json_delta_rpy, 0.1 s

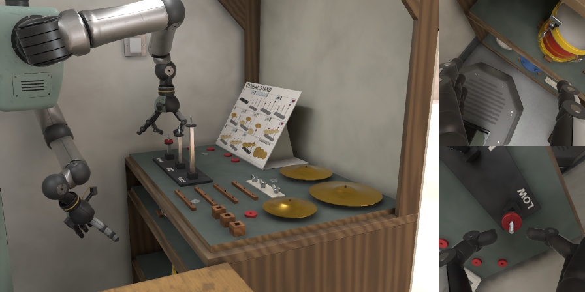R 519 20 923, 0 0 -100, -77 64 0, 36, tips 0 -28 129, 23 103 129, 0 26 131, -23 102 129. L 208 -80 650, 53 15 -83, 37 -93 6, 126, tips 0 76 145, 23 -74 147, 0 -74 147, -23 -74 147. Base. Camera -152 -1368 1254, 53 82 -24, 84 -54 -1

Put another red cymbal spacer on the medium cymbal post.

{"right": {"position": {"x": 10.7, "y": -9.4, "z": 9.7}, "rotation": {"roll": 0.4, "pitch": -0.3, "yaw": 0.2}, "middle": {"middle_x": 0.0, "middle_y": 1.3, "middle_z": 0.1}}}
